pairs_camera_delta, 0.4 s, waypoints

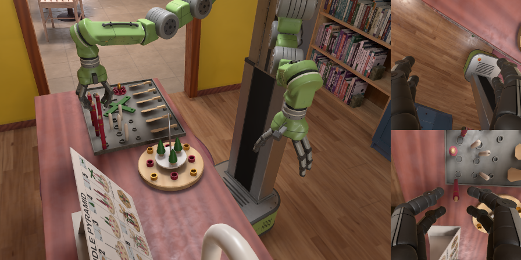R -347 -95 1198, -4 79 61, 90 -24 37, 36, tips 18 -26 147, 18 26 147, -18 27 147, -18 -26 147. L 247 77 973, -5 79 60, -76 -42 49, 126, tips 18 74 147, 18 -74 147, -18 -74 147, -18 74 147. Base. Camera 879, 4 -79 -61

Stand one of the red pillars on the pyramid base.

R: position x=-1 y=+30 z=+22 rotation rx=+0.3 ry=-0.5 rz=+0.6 grip=-21 thumb thumb_x=+0 thumb_y=+12 thumb_z=-2 index index_x=+0 index_y=-15 index_z=-3 middle middle_x=+0 middle_y=-15 middle_z=-3 ring ring_x=+0 ring_y=+15 ring_z=-3 | L: position x=+0 y=+0 z=+0 | base forward=+0 left=+0 turn_left=+0.0
